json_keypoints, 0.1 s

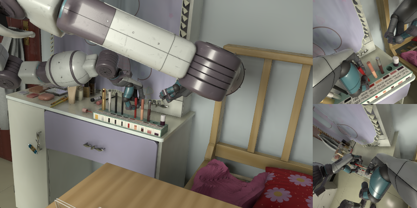R 604 -308 169, -65 64 -42, 75 44 -50, 15, tips 24 33 134, 26 83 135, 9 54 92. L 641 -168 73, 6 -15 -99, -100 0 -6, 0, tips 25 -43 133, 28 -70 136, 9 -56 78. Base. Camera -440 -879 551, 82 46 -33, 51 -86 8
{"right": {"points": [681.4, -384.1, 218.7, 590.5, -315.2, 177.6, 616.5, -300.0, 160.2], "thumb": [24.2, 33.4, 133.5], "index": [25.9, 83.2, 135.3], "middle": [9.0, 54.1, 92.3]}, "left": {"points": [633.2, -150.0, 191.6, 630.6, -168.4, 72.6, 650.6, -168.4, 73.9], "thumb": [24.6, -42.7, 133.2], "index": [27.8, -70.3, 135.8], "middle": [9.0, -55.6, 78.2]}, "base": [0.0, 0.0, 0.000]}

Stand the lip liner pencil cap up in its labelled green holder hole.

{"right": {"points": [681.4, -384.1, 218.7, 590.4, -315.2, 177.6, 616.5, -300.0, 160.2], "thumb": [24.3, 33.5, 133.5], "middle": [8.9, 54.0, 92.3]}, "left": {"points": [633.3, -150.0, 191.3, 625.5, -168.4, 72.0, 655.8, -168.4, 73.9], "thumb": [24.6, -33.7, 133.2], "index": [26.8, -80.3, 134.8], "middle": [9.0, -54.6, 84.2]}, "base": [0.1, 0.0, 0.000]}
